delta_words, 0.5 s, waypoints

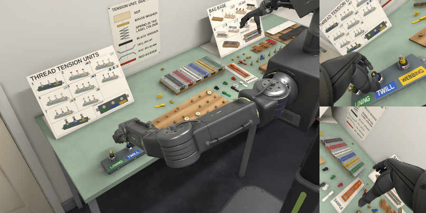R 419 642 1303, 0 100 0, -72 0 69, 81, tips 13 -10 103, 18 89 104, 3 90 105, -11 90 102, -24 88 86. L -166 866 782, 10 99 8, 66 0 -75, 11, tips 14 -22 91, 15 -56 91, 5 -37 60, -8 -34 54, -18 -34 48. Base. Camera 933, -3 65 76, 100 4 0

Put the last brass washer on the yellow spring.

R right 0 tipaway 0 L right 30 up 40 away 40 tipnear 1 ccw 6 open 2t500500500i500498500m500500501r500500500l500501502 B501501500
